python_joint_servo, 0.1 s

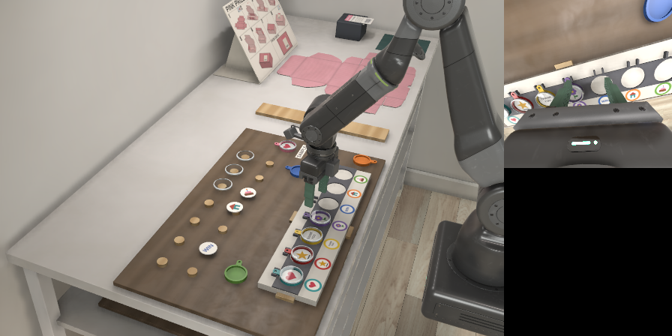R joints 0 37 104 0 39 11, 465 -65 67, 0 0 -100, -20 -98 0, 62. Torso joints 447. Base. Camera 223 1006 886, 30 -77 -56, -93 -37 2
arm.servo_j([0.001, 0.641, 1.819, 0.000, 0.683, 0.199])
arm.gripper.move(0.062)
torso.move(0.447)
base.move(0.000, 0.000, 0.000)

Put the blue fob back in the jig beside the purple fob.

arm.servo_j([0.105, 0.690, 1.716, -0.002, 0.736, 0.112])
